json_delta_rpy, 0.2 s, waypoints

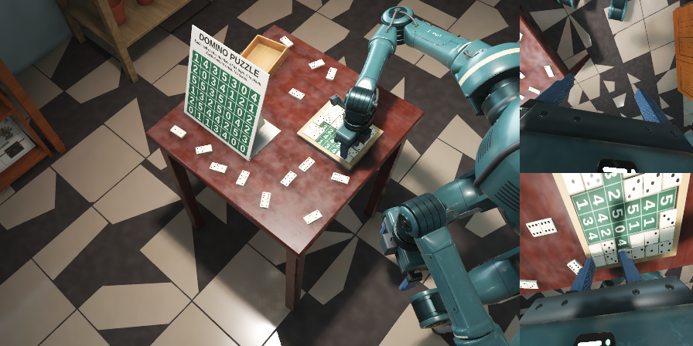R 352 -264 768, 0 1 -100, -80 -60 -1, 45. L 395 131 960, 0 0 -100, 0 100 0, 110. Base. Camera 690 407 1879, -6 -50 -86, -98 18 -4

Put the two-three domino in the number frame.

{"right": {"position": {"x": 31.0, "y": 36.0, "z": 9.0}, "rotation": {"roll": -0.5, "pitch": 0.0, "yaw": -4.0}, "grip": 0.53}, "left": {"position": {"x": 0.4, "y": 0.2, "z": -0.3}}}
